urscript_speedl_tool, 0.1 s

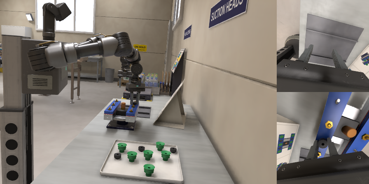R -2 322 1422, 0 100 -1, -90 0 -44, 28. L -86 284 1796, 0 100 0, 100 0 -9, 61. Base. Camera 450, 1 18 98, 100 -7 0

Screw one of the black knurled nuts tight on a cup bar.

speedl(in_tool([-0.007, 0.000, 0.001, -0.01, -0.01, 2.19]), a=5) # right
rq_move(255) # right
speedl(in_tool([0.000, 0.000, 0.000, 0.00, 0.00, 0.00]), a=5) # left
rq_move(114) # left
set_base([0.000, 0.000, 0.00])
